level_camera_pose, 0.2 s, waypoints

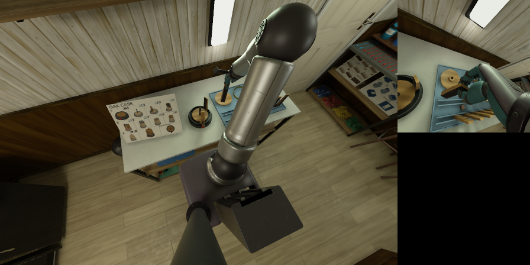R 177 624 623, -1 100 -3, 10 3 99, 7, tips 15 35 124, 24 56 126, 7 57 125, -10 41 58, -22 41 53. Base. Camera 919, 0 90 43, 100 0 0
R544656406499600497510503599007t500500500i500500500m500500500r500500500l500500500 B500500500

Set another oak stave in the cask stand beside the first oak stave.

R533644409499600497517503598000t500506498i500497499m499496498l500500501 B500501500
